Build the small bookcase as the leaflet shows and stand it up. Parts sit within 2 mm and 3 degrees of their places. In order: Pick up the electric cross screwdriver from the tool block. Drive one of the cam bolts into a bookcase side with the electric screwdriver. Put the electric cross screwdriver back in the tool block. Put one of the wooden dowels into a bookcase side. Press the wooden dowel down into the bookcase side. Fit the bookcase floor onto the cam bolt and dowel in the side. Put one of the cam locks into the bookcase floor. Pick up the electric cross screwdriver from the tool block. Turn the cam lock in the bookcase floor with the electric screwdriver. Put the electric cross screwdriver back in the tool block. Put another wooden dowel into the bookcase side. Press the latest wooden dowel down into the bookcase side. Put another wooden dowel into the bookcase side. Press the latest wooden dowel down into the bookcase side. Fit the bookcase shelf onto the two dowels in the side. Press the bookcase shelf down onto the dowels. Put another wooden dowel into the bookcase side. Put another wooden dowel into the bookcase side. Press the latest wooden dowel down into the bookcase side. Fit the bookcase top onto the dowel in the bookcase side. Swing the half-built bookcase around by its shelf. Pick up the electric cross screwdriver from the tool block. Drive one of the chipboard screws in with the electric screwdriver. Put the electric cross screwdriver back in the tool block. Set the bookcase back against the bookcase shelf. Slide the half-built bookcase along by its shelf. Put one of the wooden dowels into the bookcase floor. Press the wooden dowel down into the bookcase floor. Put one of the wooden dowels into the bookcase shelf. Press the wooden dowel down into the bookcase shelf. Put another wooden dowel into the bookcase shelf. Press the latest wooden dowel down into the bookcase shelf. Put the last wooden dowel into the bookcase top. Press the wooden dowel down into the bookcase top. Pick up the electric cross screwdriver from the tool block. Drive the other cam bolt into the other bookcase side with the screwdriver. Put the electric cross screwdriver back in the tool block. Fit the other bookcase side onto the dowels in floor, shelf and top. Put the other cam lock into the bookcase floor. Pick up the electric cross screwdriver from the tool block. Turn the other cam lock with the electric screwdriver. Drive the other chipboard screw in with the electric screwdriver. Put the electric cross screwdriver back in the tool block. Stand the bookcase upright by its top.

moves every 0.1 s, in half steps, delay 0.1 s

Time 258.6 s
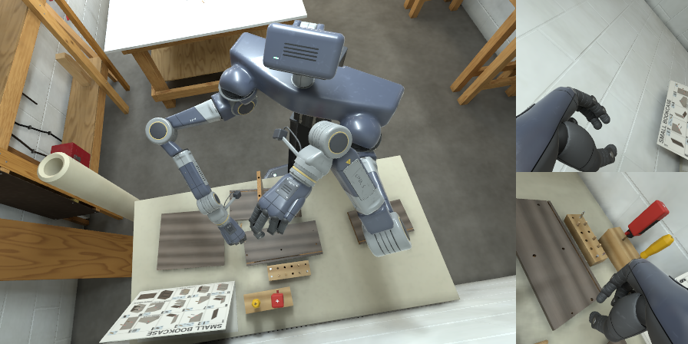C566 R467775296500600501563500423006t515532624i516561625m507543574r490540565l478539559e407691371 L497648282475586456566549557030t515475624i524431625m506431625r490460566l478461559e570669280

R590490448e553490414
R596494461e560484417
R600502479
R603510488
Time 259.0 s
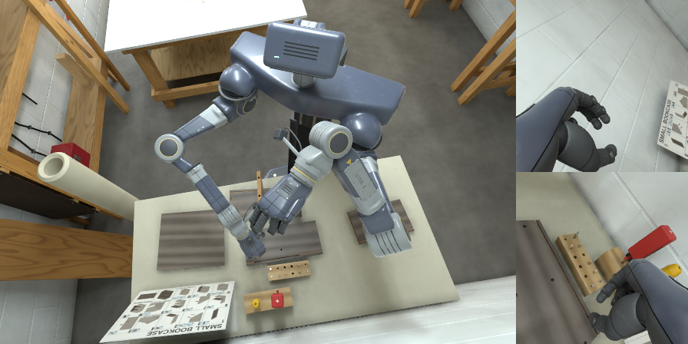C566 R488774286500600500563500422007t515531625i516561625m507543574r490540566l479539560e420689354 L497648282475586456566549557030t515475624i524431625m506431625r490460566l478461559e570668280

R601518485e568514438
R595528473500502500500e579524439
R587538460e580536449
R580544451e585546456
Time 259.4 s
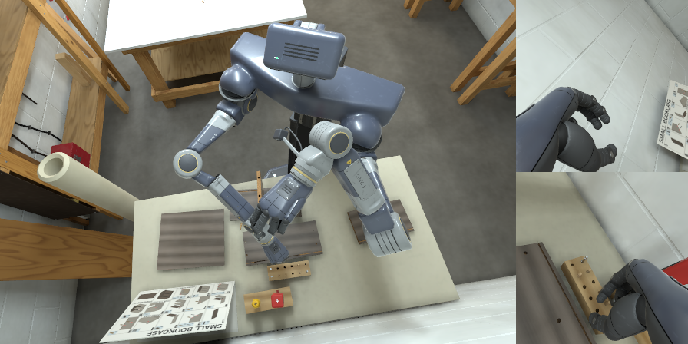C566 R509780280500600501563501422007t515531625i516561625m507543574r490540566l479539560e436693341 L497648282475586456566549557030t515475624i524431625m506431625r490460566l478461559e570669280

R571548444e586554466
R561548443e586560476
R546540451
R531530464
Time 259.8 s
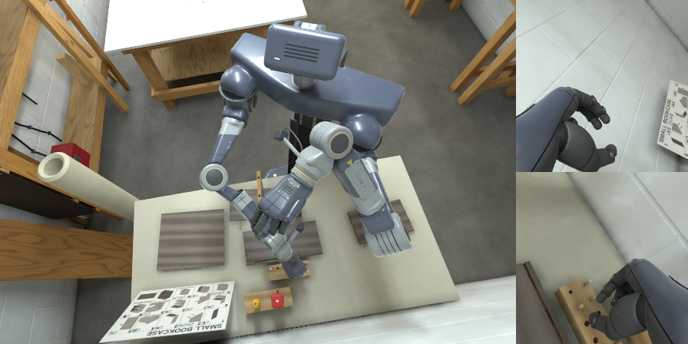C566 R523791267500600501563501422007t515531625i516561625m507543574r490540566l479539560e454705335 L498648281475586456566549557030t515475624i524431625m506431625r490460566l478461559e570669280

R514514482
R502502498
hold
hold
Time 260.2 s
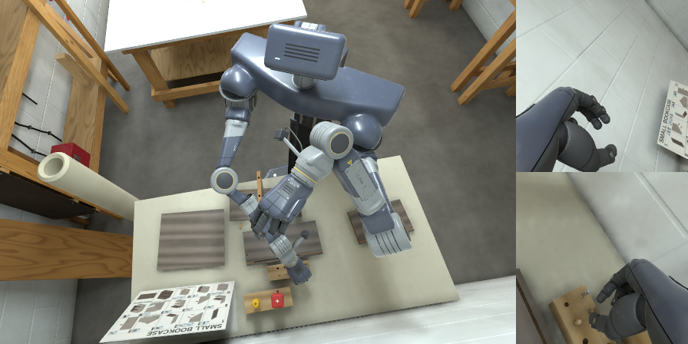C566 R525793265500600501563500422007t515531625i516561625m507543574r490540566l479539560e458708335 L497648282475586456566549557030t515475624i524431625m506431625r490460566l478461559e570669280

hold
R498512498498502500500
R497524496
R498524500
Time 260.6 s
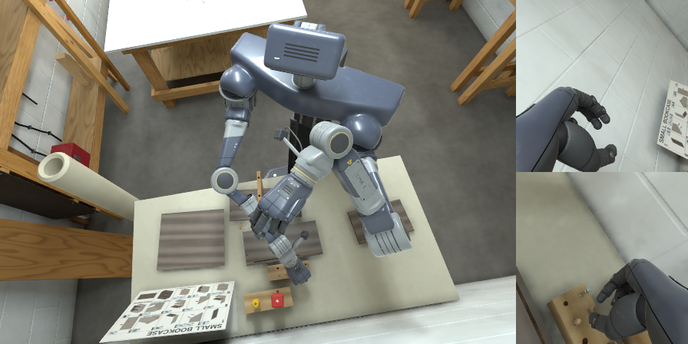C566 R524795264500600500562500422007t515531625i516561625m507543574r490540566l479539560e459710335 L498648282474586456566549557030t515475624i524431625m506431625r490460566l478461559e570669280

R498518502
R499510504
R498502502
hold
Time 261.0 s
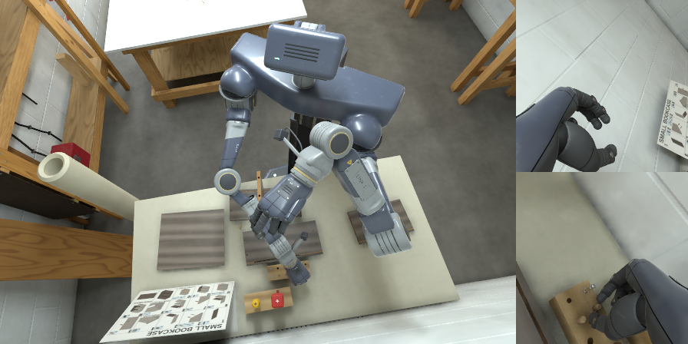C566 R524798264500600500562500422007t515531625i516561625m507543574r490540566l479539560e461712336 L497648282475586456566549557030t515475624i524431625m506431625r490460566l478461559e570669280

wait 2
Rt500506500i500497501
hold
Rt500507499i501496500
Rt500507500i501493500
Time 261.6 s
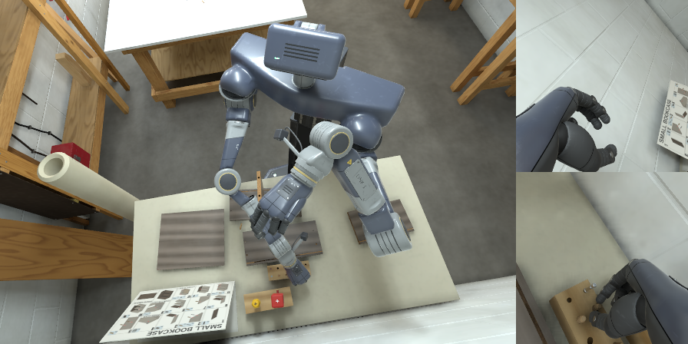C566 R524798264500600500562500422001t515535625i516559626m507543574r490540566l479539560e461712336 L497648282475586456566549557030t515475624i524431625m506431625r490460566l478461559e570669280

Rt500505500
Rt500502499i500497499
Rt501506497i501494497m500500498r500501498l500501498
Rt501508496i501493496m500500497r500500497l501500497
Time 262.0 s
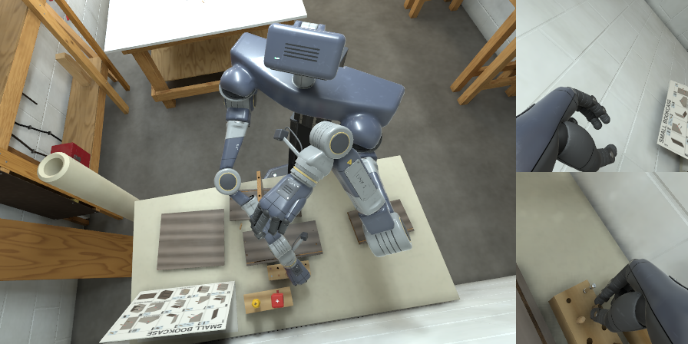C566 R524798264500600500562500422000t515537625i516557626m507543574r490540566l479539560e461712336 L497648282475586456566549557030t515475624i524431625m506431625r490460566l478461559e570669280

Rt501510497i501491497m500500497r500500497l501500497
Rt501509498m500500497r500500497l501500497
Rm500500497r500500497
Rm500500497r500500497l500500498
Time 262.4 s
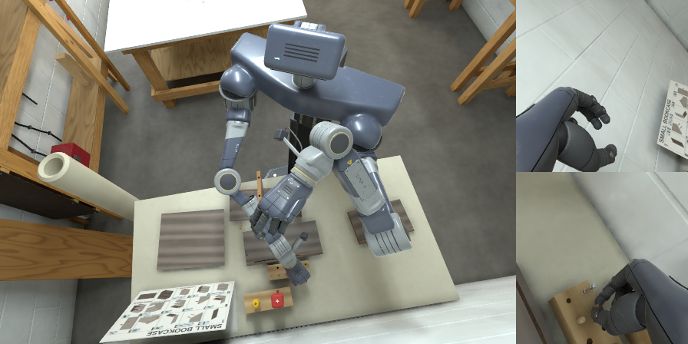C566 R524798264500600500562500422000t515538625i516556626m507544570r490540562l479539556e460712336 L497648282475586456566549557030t515475624i524431625m506431625r490460566l478461559e570669280

Rm500500497r500500497l500500498
R501498504
R501494504m500500497r500501498l500501498
R500488502
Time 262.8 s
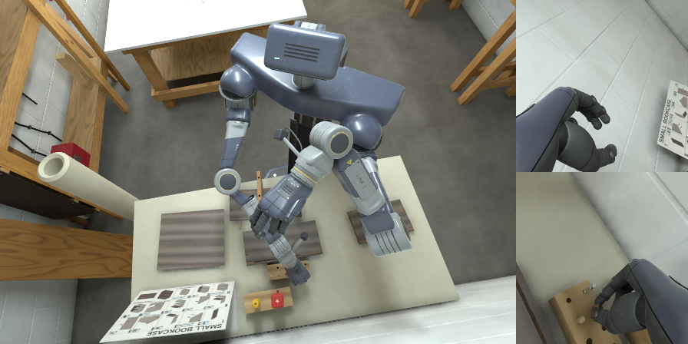C566 R524798264500600500562500422000t515538625i516556626m507544567r490540559l479539554e460712336 L497648281475586456566549557030t515475624i524431625m506431625r490460566l478461559e570669280

R500480502
R500476502m500501499r500501499l500501499
R499474504e491482495
R501472504e493480495
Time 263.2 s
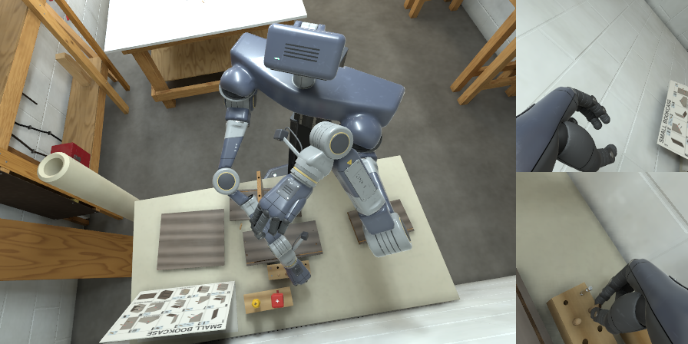C566 R524794264500600500562500422000t515538625i516557626m507544565r490541558l478541552e459709335 L497648282474586456566549557030t515475624i524431625m506431625r490460566l478461559e570669280

R501470504r499501500e492482497
R499474504e492486499
R499484504e496492499
Re498500500
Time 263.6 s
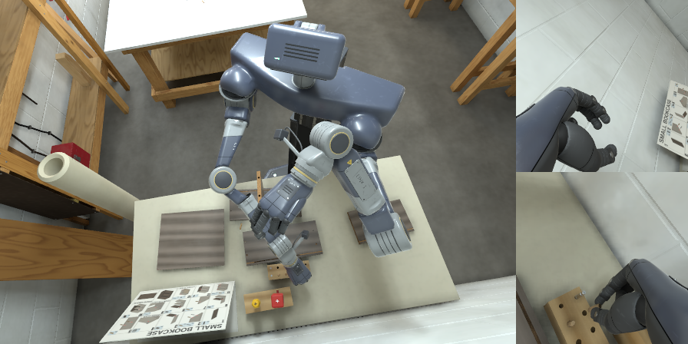C566 R524789264500600500562500421000t515538625i516557626m507545564r490542558l478541552e457705334 L497648282474586456566549557030t515475624i524431625m506431625r490460566l478461559e570669280

hold
hold
R474486518500498498500
R448476535e435472513
